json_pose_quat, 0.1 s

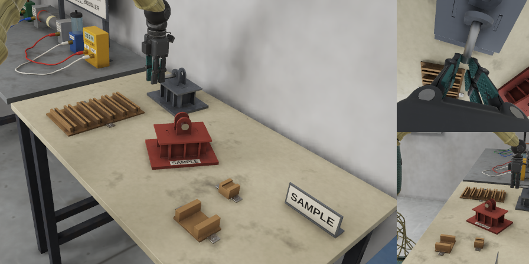R 877 -167 121, 0 0 -100, -48 -88 0, 21. Base. Camera -286 -851 708, 79 34 -51, 44 -90 8
{"arm": {"position": [0.877, -0.167, 0.121], "rotation": [0.000, -0.969, 0.249, 0.001], "gripper": 0.021}, "base": [0.000, 0.000, 0.000]}

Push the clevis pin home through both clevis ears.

{"arm": {"position": [0.881, -0.169, 0.121], "rotation": [0.000, -0.969, 0.248, 0.000], "gripper": 0.000}}
